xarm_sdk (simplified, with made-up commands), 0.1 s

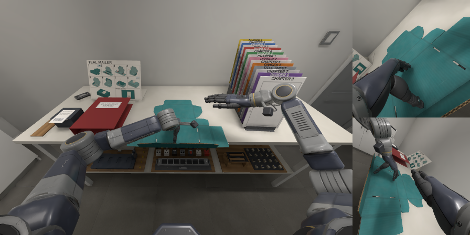R 566 -222 959, 17 31 -93, 45 82 36, 29, tips 55 104 74, 27 143 97, 5 153 102, -18 145 97, -40 123 85. L 551 2 830, 1 0 -100, -99 12 -1, 96, tips 15 12 123, 21 -106 124, 4 -106 126, -13 -107 122, -28 -104 103. Base. Head 0 41. Camera 118 -1 1330, 75 0 -66, 0 -100 0
right.set_servo_cartesian([566.2, -222.0, 959.3, 159.1, -0.2, 151.2])
right.set_gripper_position(260)
right.move_thumb(55.2, 103.9, 74.0)
right.move_index(26.5, 143.2, 97.0)
right.move_middle(4.6, 153.3, 102.4)
right.move_ring(-17.6, 144.9, 97.2)
right.move_little(-40.0, 123.0, 85.0)
left.set_servo_cartesian([551.4, 2.0, 830.2, -179.6, -0.2, -97.1])
left.set_gripper_position(850)
left.move_thumb(15.4, 11.9, 123.1)
left.move_index(20.9, -105.7, 124.2)
left.move_middle(4.1, -106.1, 125.7)
left.move_ring(-12.5, -106.9, 121.5)
left.move_little(-28.1, -103.9, 102.5)
base.move(0.0, 0.0, 0.0)
head.move(0.2, 41.1)

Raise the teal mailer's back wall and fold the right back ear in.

right.set_servo_cartesian([584.4, -230.3, 966.5, 158.0, -0.2, 151.5])
right.move_thumb(55.2, 104.0, 74.0)
right.move_index(26.8, 143.6, 96.6)
right.move_middle(4.4, 152.8, 102.5)
right.move_ring(-17.9, 144.7, 97.2)
left.set_servo_cartesian([549.0, 0.0, 829.2, -179.7, -0.1, -90.7])
left.move_thumb(15.8, 11.9, 123.2)
left.move_index(20.9, -105.5, 124.0)
left.move_ring(-12.5, -106.8, 121.6)
left.move_little(-28.1, -104.4, 102.2)
